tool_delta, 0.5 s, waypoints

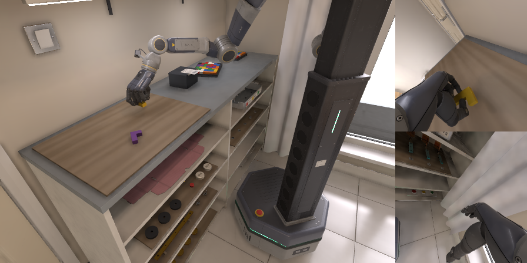R 734 702 1167, 0 100 -1, -23 1 97, 96, tips 15 -12 123, 21 106 124, 4 106 125, -13 107 122, -28 104 102. L -245 399 798, 0 100 0, 66 0 75, 7, tips 18 -31 107, 18 -61 108, 7 -45 62, -10 -43 56, -22 -42 51. Base. Camera 1327, -2 56 83, 100 4 0

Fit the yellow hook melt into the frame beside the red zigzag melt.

R500500500500500500500t500500500 L592676484500501536493t500494496i501509495m500500500r500500500l501501500 B500500500
